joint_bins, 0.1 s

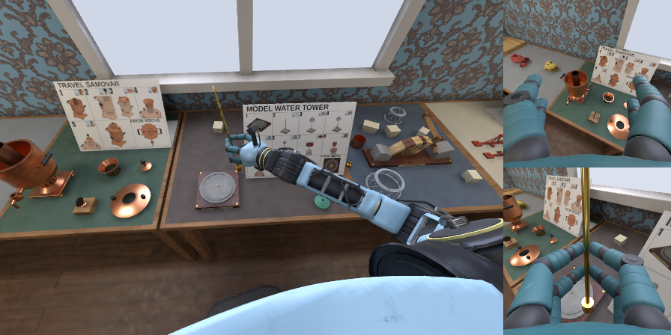R joints 12 41 -38 116 8 -31 127, 548 -98 253, 83 46 -33, 46 -88 -6, 2, tips 19 -10 130, 19 9 131, -19 9 131, -19 -9 131. L joints -10 52 51 127 56 -73 102, 470 500 509, 91 16 -38, 17 -98 0, 112, tips 19 66 131, 19 -66 131, -19 -66 131, -19 66 131. Torso joints 791. Base. Head -18 54. Camera 122 -22 721, 56 -18 -81, -31 -95 0

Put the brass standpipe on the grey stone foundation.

114 101 139 107 105 154 120 0 128 128 128 128 128 128 128 128 128 128 128 128 128 128 128 128 128 128 128 255 128 128 128 128 128 128 128 128 128 128 128 128 128 128 128 128 128 128
